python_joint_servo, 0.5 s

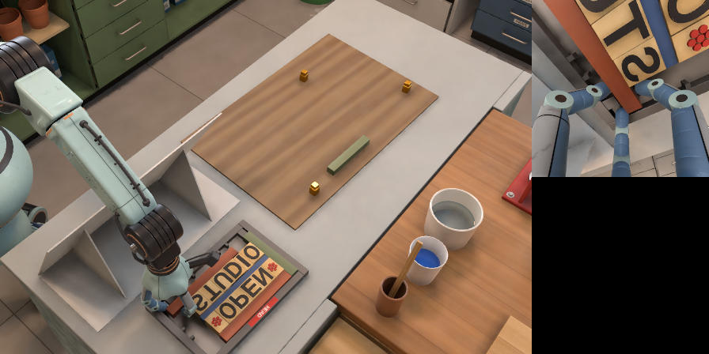R joints 104 61 66 10 54 59, -179 -634 25, 0 -3 -100, -98 -19 0, 35, tips 0 -23 147, 25 14 148, -20 14 147. Torso joints 279. Base. Camera -605 -1003 1116, 57 23 -79, 39 -92 1
arm.servo_j([1.810, 1.067, 1.150, 0.172, 0.936, 1.038])
arm.gripper.move(0.035)
arm.move_thumb(0.000, -0.023, 0.147)
arm.move_index(0.025, 0.014, 0.148)
arm.move_middle(-0.020, 0.014, 0.147)
torso.move(0.279)
base.move(0.000, 0.000, 0.000)

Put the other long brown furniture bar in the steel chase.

arm.servo_j([1.834, 1.150, 0.948, 0.154, 1.177, 1.041])
arm.gripper.move(0.040)
arm.move_index(0.026, 0.014, 0.147)
arm.move_middle(-0.026, 0.015, 0.147)
